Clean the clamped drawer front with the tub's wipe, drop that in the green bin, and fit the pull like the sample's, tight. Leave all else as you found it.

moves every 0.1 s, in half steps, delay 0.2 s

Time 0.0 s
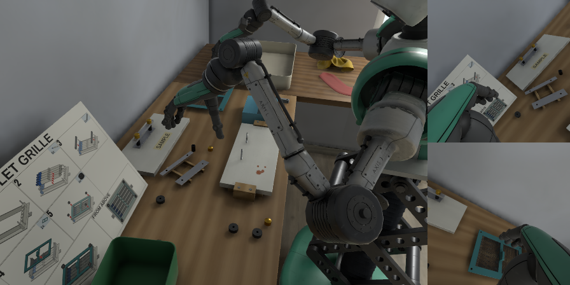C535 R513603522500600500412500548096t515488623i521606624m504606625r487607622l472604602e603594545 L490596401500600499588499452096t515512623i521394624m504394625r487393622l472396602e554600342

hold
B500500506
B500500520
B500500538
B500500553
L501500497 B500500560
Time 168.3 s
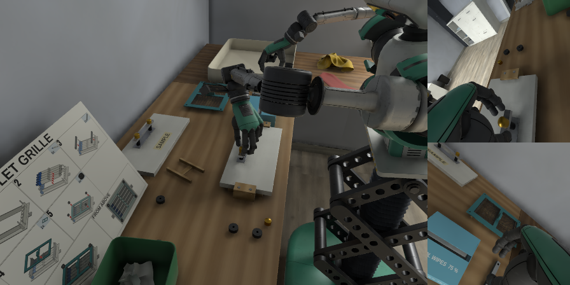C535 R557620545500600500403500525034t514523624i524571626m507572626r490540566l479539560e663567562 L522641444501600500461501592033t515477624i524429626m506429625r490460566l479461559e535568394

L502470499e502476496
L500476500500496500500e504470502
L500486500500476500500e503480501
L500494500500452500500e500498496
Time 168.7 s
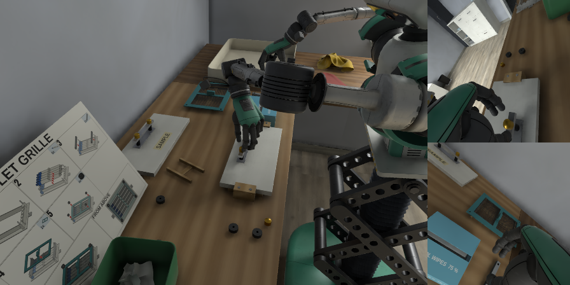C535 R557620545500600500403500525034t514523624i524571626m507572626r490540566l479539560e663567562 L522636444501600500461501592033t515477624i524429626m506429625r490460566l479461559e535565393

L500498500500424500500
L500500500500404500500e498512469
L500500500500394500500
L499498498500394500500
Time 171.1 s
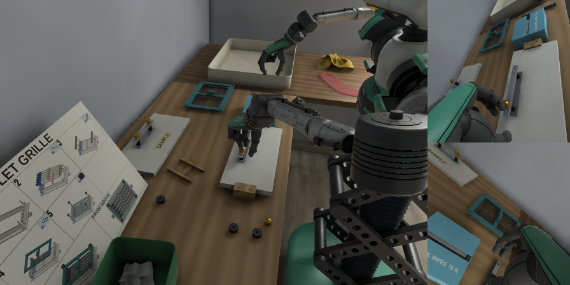C535 R557620545500600500403500525034t514523624i524571626m507572626r490540566l479539560e663567562 L525634431501600500537500407033t515477624i524429626m506429625r490460566l479461559e559562334

L523524395499508498500
L522526398499510498500
L521528399499510498500
L520526406499510498500
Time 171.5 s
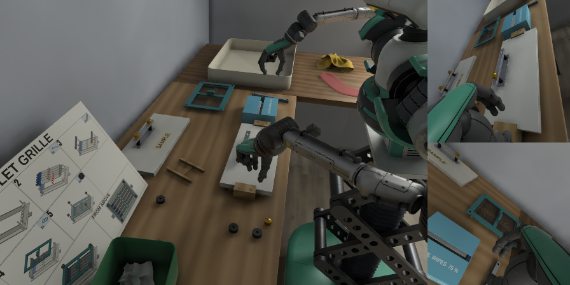C535 R557620545500600500403500525034t514523624i524571626m507572626r490540566l479539560e664567562 L530639409500600500532500405033t515477624i524429626m506429625r490460566l479461559e580575319

L518524417499508498500
L513518436500506500500
L509512457
L504506479499502498500
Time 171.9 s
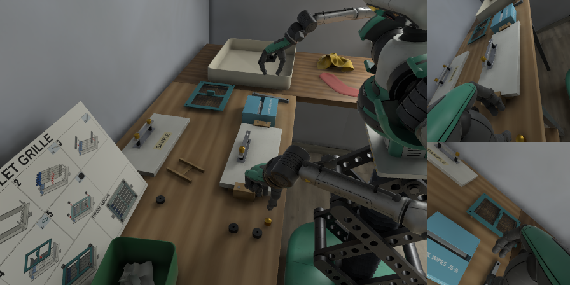C535 R557620545500600500403500525034t514523624i524571626m507572626r490540566l479539560e664567562 L534644390501600500526500403033t515477624i524429626m506429625r490460566l479461559e600582315

L500502493
hold
hold
L502516499t500498500i500504499m501502500
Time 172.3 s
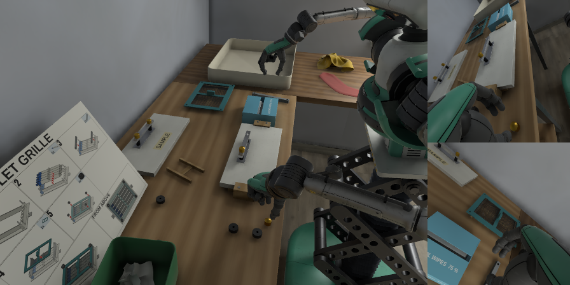C535 R557620545500600500403500525034t514523624i524571626m507572626r490540566l479539560e664567562 L535645386501600500525500403033t515477624i524429626m506429625r490460566l479461559e604583315

L503534498i500503499m501500500
L503542498t500494499i500504499m500502500r500500498l500500499
L499540498t500501500i500499500m500500501r501500500l500500501
L500532500t500497500i500501500m500502500r500500499l501500500e486488499
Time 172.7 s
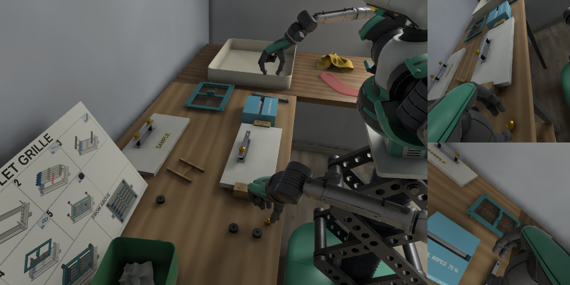C535 R557620545500600500403500525034t514523624i524571626m507572626r490540566l479539560e663567562 L535650386501600500525500403029t516475624i524432625m507430625r490460566l479461559e604583315

L500520500t499500500r500500501l501500501e490488499
L500510500t500498500i500501500e495492499
Lt500494499i499503500m500503499r500500498l500500498
Lt500499500i500499500m500501500r499500500l500499500
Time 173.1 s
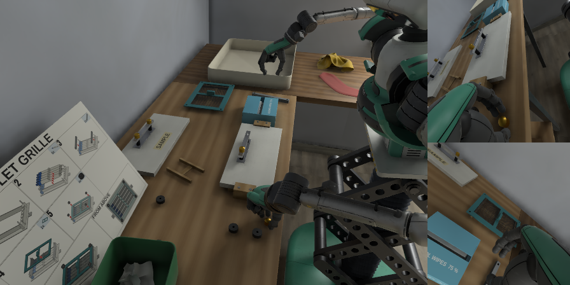C535 R557620545500600500403500525034t514523624i524571626m507572626r490540566l479539560e663567562 L535656386501600500525500403026t515473624i524433625m507432625r490460566l479461560e601581315

Lt500496500i500501500m500502500r500500499l500500499
Lt500499501i500503501m500503501r500500501l500500501
Lt500498501m500504501r500500501
Lt500497500i500505500m500504500
Lt500495500i500507500m500505500
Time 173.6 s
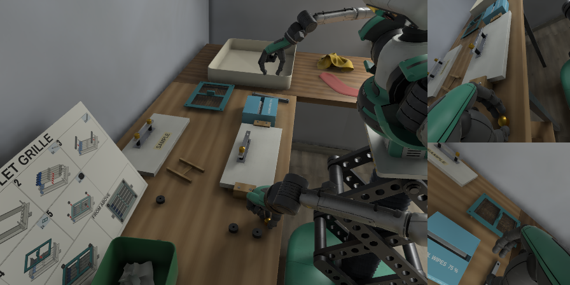C535 R557620545500600500403500525034t514523624i524571626m507572626r490540566l479539560e664567562 L535656386501600500525500403019t515469624i524434625m506435625r490460565l479461559e601581315

Lm500505500
Lt500501500i500501499m500505500
Lt500497499i500504499m500501499
Lt501491497i499505498m500502498r500500499l500500499
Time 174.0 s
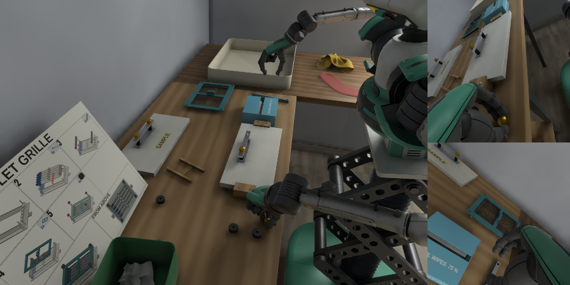C535 R557620545500600500403500525034t514523624i524571626m507572626r490540566l479539560e664567562 L535656386501600500525500403012t515467625i524440626m507440626r490460566l479461560e601581315

Lt501489497i499506499r500500497l501500497
hold
Lt501491498r500500497l501499497
Lm499503499r500500497
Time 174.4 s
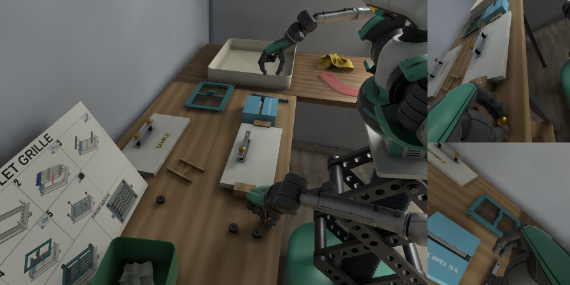C535 R557620545500600500403500525034t514523624i524571626m507572626r490540566l479539560e664567562 L535656386501600500525500403011t515467624i524441626m507441625r490460565l479461558e601581315

Li499506498l500500498
Lr500500497l500500498
L500498500l500500498
L501482502500496500500t502490497r500499498l500499498
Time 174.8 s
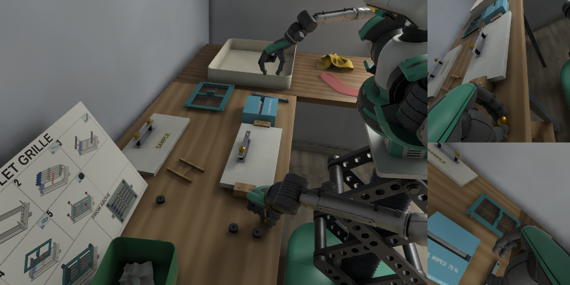C535 R557620545500600500403500525034t514523624i524571626m507572626r490540566l479539560e664567562 L535656386501600500525500403011t515466625i524441626m506441625r490460561l479460555e601581315

L501466509500492500500r500499498l500499498
L499454529500484500500
L495452550498476501500i498507498m500503499r500499498l500499499
L494454571498470501500l500499499
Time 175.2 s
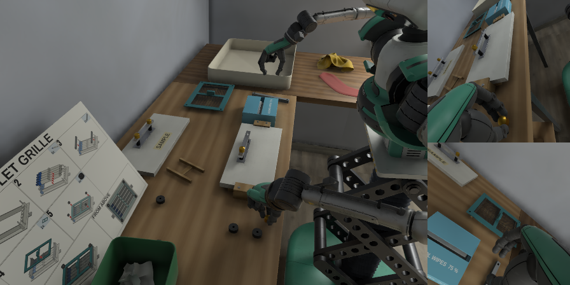C535 R557620545500600500403500525034t514523624i524571626m507572626r490540566l479539560e663567562 L535652386501600500528500404010t515466624i524441626m506441625r490459558l478459552e602581315

L492458587500466500500r500499499
L492462596502464499500i499508497r500498499
L492466598500464500500t502490497
L492472598500464500500m500504498
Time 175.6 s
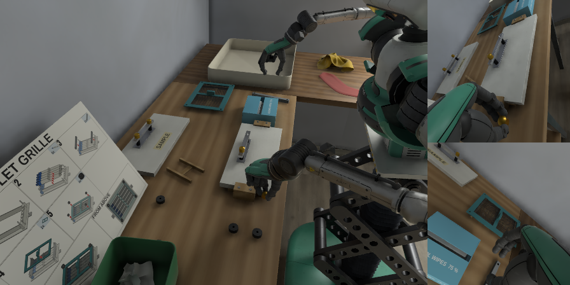C535 R557620545500600500403500525034t514523624i524571626m507572626r490540566l479539560e664567562 L534643400501600499546499411010t515466624i524440626m506441625r490458556l478458551e595578315

L491474601500462500500t502489497e375464556
L491476601502462499500e376458573
L488478601501462502500e378458592
L491484601501464502500
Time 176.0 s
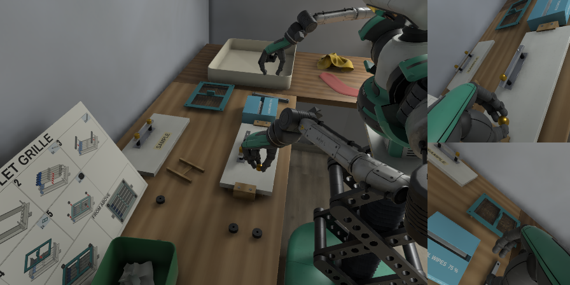C535 R557620545500600500403500525034t514523624i524571626m507572626r490540566l479539560e663567562 L532637421501600499567499426010t515466624i525441626m506442625r490457556l478458551e572573323

L492486603500464500500
L490486604502464499500
L493490600500464500500
L496496591501468502500e451492620
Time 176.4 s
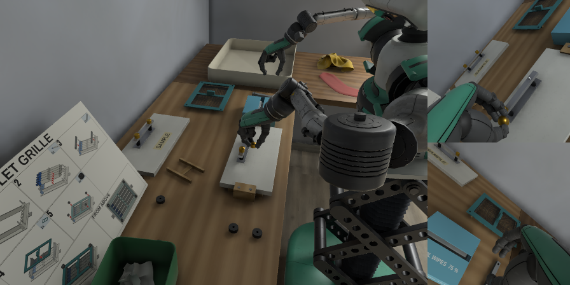C535 R557620545500600500403500525034t514523624i524571626m507572626r490540566l479539560e664567562 L529633443501600499584499446010t515466624i525441626m506442625r490457556l478458551e548566345

L495502578501474502500e469496607
L495508554501480502500m500503500e482504574
L499512533500486500500e489508548
L499508514e496504524
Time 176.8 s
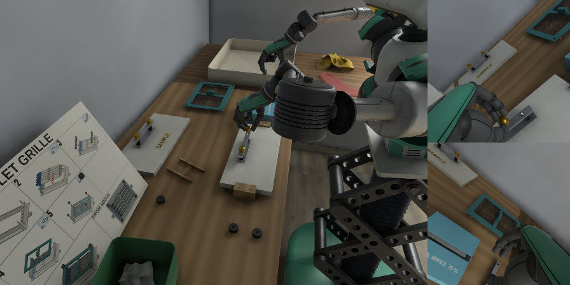C535 R557620546500600500403500525034t514523624i524571626m507572626r490540566l479539560e663567562 L528632462501600500594499467010t515466624i525441626m506442625r490457556l478458551e537564371

hold
hold
hold
hold
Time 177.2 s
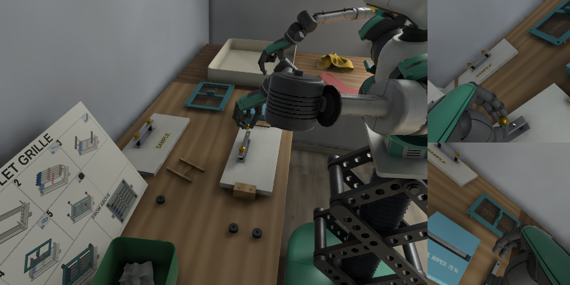C535 R557620545500600500403500525034t514523624i524571626m507572626r490540566l479539560e663567562 L527634467501600500596499473010t515466624i525441626m506442626r490457556l478458551e536565378

L505510504
L507518508
L506518506
L501514502
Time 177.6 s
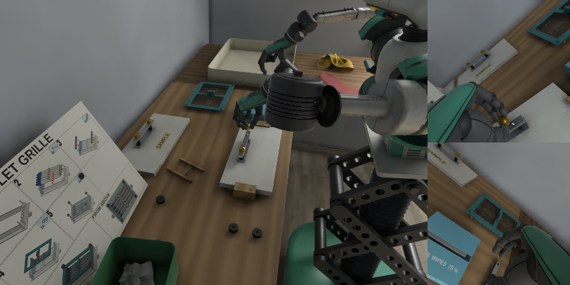C535 R557620545500600500403500525034t514523624i524571626m507572626r490540566l479539560e664567562 L528635467501600500596499473010t515466624i525441626m506442626r490457556l478458551e536566378

L500512500
L500512500
L500510500
L500510500
